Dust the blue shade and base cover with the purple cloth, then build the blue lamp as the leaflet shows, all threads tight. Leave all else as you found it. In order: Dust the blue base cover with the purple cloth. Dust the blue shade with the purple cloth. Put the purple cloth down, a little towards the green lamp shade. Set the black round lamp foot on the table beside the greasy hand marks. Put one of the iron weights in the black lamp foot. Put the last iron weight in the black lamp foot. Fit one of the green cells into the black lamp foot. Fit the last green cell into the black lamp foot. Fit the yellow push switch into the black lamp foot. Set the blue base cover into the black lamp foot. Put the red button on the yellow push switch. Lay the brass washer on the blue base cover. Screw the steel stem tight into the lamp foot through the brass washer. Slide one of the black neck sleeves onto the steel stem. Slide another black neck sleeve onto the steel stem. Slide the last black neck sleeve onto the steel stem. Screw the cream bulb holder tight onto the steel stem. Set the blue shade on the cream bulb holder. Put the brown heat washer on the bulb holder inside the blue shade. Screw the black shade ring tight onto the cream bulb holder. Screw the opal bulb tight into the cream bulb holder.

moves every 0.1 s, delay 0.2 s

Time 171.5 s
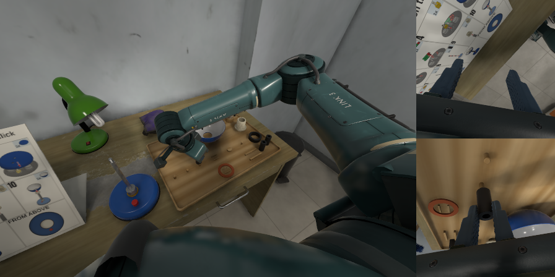C545 R490610341524591534419500558020e547541337 L383555282500600500580500440064e367529214 E478545

R464461475499488500500
R464462474499487501500
R463462474500487501500e468470488
R464461475500487500500e468464484
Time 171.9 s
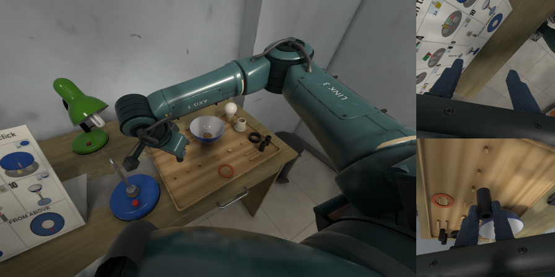C545 R475593330517591537409500542020e537533336 L383556282500600500580500440064e367529213 E478545

R464462475500487500500e470471483
R464462475500487500500e472469479
R464461475501487500500e473468476
R464462475501487500500e474476476
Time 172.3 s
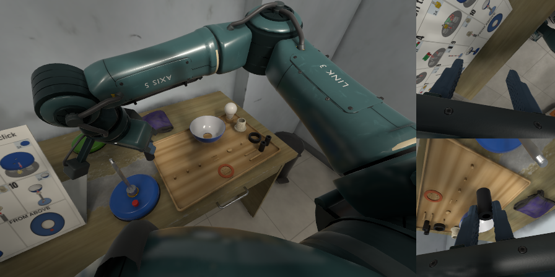C545 R459576319509591540403500523020e523520329 L383556282500600500580500440064e367529213 E478545

R466465476501488500500
R474483482501491500500
R484503489501494500500
R493513496
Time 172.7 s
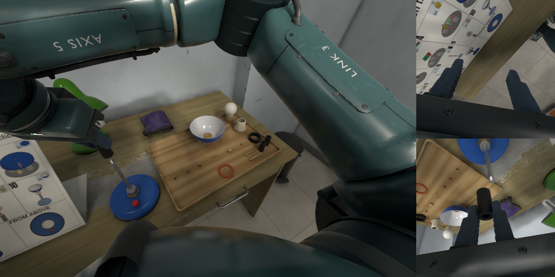C545 R443560308502591542400500505020e511508319 L383556282500600500580500440064e367529213 E478545

R498514499
R500509500
hold
hold
